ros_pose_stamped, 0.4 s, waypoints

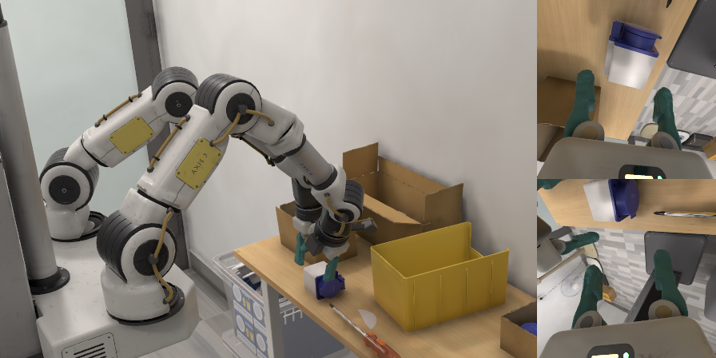R 459 -78 129, -3 52 -85, 10 -85 -52, 62. L 514 16 90, 5 0 -100, -100 3 -5, 72. Camera -306 -1355 939, 43 82 -39, 86 -49 -8
right_pose: {position: {x: 0.4595, y: -0.0783, z: 0.1292}, orientation: {x: -0.961, y: -0.053, z: 0.002, w: 0.272}}
right_gripper: {position: 0.0620}
left_pose: {position: {x: 0.5141, y: 0.0160, z: 0.0898}, orientation: {x: -0.694, y: 0.719, z: -0.019, w: 0.019}}
left_gripper: {position: 0.0719}

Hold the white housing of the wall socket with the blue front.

right_pose: {position: {x: 0.4594, y: -0.0781, z: 0.1291}, orientation: {x: -0.961, y: -0.053, z: 0.002, w: 0.272}}
left_pose: {position: {x: 0.5142, y: 0.0165, z: 0.0762}, orientation: {x: -0.695, y: 0.719, z: -0.013, w: 0.009}}
left_gripper: {position: 0.0720}
